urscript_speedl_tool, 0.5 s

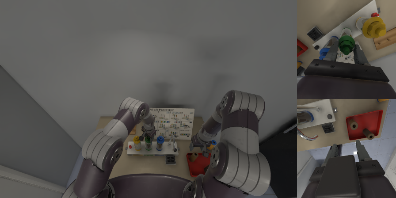R 305 742 305, 0 100 0, 100 0 -1, 59. L 1 810 411, 0 100 -1, -73 1 68, 49. Base. Camera 1015, 0 70 71, 100 0 0

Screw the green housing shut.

speedl(in_tool([0.000, 0.000, 0.000, 0.00, 0.00, 0.00]), a=5) # right
rq_move(96) # right
speedl(in_tool([0.000, 0.001, -0.001, 0.00, 0.01, -2.24]), a=5) # left
rq_move(123) # left
set_base([0.000, 0.000, 0.000])
